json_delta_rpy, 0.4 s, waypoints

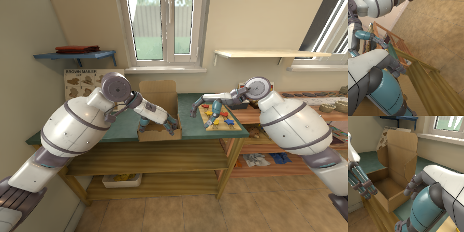R 733 -153 126, -15 47 -87, 83 53 15, 66, tips 21 15 153, 30 101 154, 6 101 154. L 695 47 98, 34 1 -94, 7 100 4, 116, tips 21 10 153, 30 -126 155, 6 -126 154. Base. Head -3 33. Camera 268 -5 444, 84 -4 -54, -5 -100 0

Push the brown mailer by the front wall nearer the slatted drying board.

{"right": {"position": {"x": 0.5, "y": 0.7, "z": -1.0}, "rotation": {"roll": 0.0, "pitch": 0.1, "yaw": 0.0}, "thumb": {"thumb_x": 0.1, "thumb_y": -0.2, "thumb_z": 0.0}, "index": {"index_x": -0.3, "index_y": 0.1, "index_z": -0.2}, "middle": {"middle_x": 0.0, "middle_y": 0.2, "middle_z": 0.0}}, "left": {"position": {"x": 16.3, "y": -8.6, "z": -57.1}, "rotation": {"roll": -0.2, "pitch": 0.3, "yaw": -1.4}, "grip": 0.97, "thumb": {"thumb_x": 0.0, "thumb_y": -0.7, "thumb_z": -0.3}, "index": {"index_x": -0.1, "index_y": -0.2, "index_z": -0.1}, "middle": {"middle_x": 0.1, "middle_y": -0.3, "middle_z": 0.0}}, "base": {"forward": -0.1, "left": 0.0, "turn_left": 0.0}, "head": {"pan": 0.1, "tilt": 0.2}}
